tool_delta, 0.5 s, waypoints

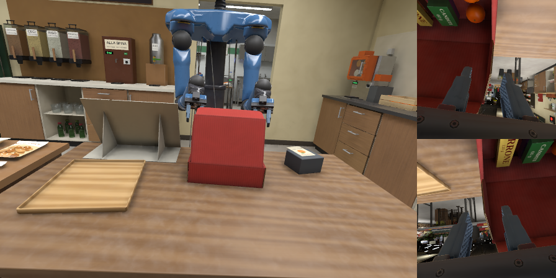R -47 210 885, 2 60 -80, 100 4 6, 44. L 234 208 872, -13 60 -79, 98 -6 -21, 44. Base. Camera 424, 2 32 95, 100 -6 0

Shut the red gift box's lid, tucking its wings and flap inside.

R498500595497500495500 L500504598500500502499 B500500500
